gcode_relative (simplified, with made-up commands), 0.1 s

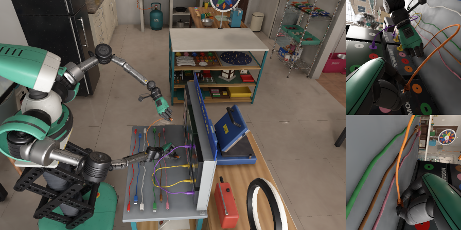R 652 30 792, 76 -2 -65, 3 100 1, 1, tips 15 36 124, 16 59 125, 6 43 70, -10 41 61, -21 40 55. L 620 205 937, 58 0 -81, -1 100 -1, 2, tips 15 -34 124, 16 -58 126, 7 -45 64, -10 -43 57, -21 -41 52. Base. Camera 568 -888 1840, 5 78 -62, 100 -5 2

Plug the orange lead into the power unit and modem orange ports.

T1 G91 G1 X-3.7 Y1.0 Z4.9 A0.1 B0.5 C0.0 S0.0
T1 M100 (middle) 0.0 0.1 -1.2
T2 G91 G1 X0.0 Y0.0 Z0.0 A0.0 B0.0 C0.0 S0.0
